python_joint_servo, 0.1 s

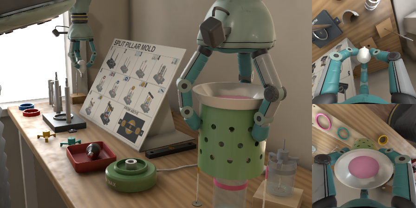R joints 108 52 -92 78 -129 130 57, 538 -388 231, 0 0 -100, -23 97 0, 80, tips 0 -47 147, 38 25 147, -43 27 146. L joints 103 71 -92 74 -132 124 61, 466 566 169, 1 0 -100, -19 98 0, 28, tips 0 22 146, 20 -11 146, -19 -11 146. Torso joints 280. Base. Camera 302 -778 368, 31 92 -25, 95 -32 1
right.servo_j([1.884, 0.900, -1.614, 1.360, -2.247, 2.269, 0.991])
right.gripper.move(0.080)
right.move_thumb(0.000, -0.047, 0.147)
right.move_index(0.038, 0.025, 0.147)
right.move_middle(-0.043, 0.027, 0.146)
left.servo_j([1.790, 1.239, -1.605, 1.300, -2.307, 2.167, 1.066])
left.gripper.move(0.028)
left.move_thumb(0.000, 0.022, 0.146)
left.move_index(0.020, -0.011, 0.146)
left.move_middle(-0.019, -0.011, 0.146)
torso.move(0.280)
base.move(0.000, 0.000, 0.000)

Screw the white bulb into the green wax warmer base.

right.servo_j([1.885, 0.898, -1.615, 1.358, -2.248, 2.270, 0.989])
right.gripper.move(0.065)
right.move_thumb(-0.001, -0.031, 0.143)
right.move_index(0.005, 0.015, 0.137)
right.move_middle(-0.007, 0.011, 0.135)
left.servo_j([1.970, 1.295, -1.647, 1.480, -2.399, 2.400, 1.044])
left.gripper.move(0.013)
left.move_thumb(0.000, 0.010, 0.141)
left.move_index(0.003, -0.002, 0.138)
left.move_middle(-0.004, -0.002, 0.138)
